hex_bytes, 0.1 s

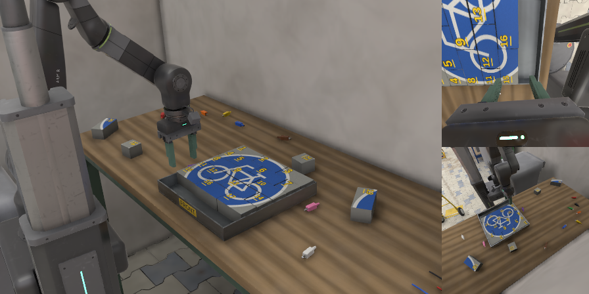R -149 608 1209, 0 100 -1, -77 -1 -64, 60. Camera 1555, -3 43 90, 100 7 0

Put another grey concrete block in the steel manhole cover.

6957F38018058037E473C
